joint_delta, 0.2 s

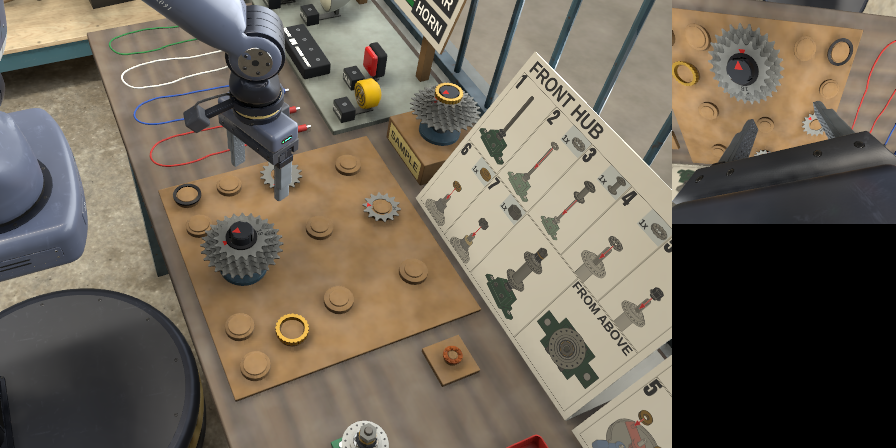R joints 19 29 103 0 48 -41, 421 -124 119, 0 -1 -100, -39 92 -1, 83. Torso joints 506. Base. Camera 213 -766 828, 30 56 -77, 92 -40 7

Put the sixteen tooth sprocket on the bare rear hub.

R439529472509497505500 B500500500
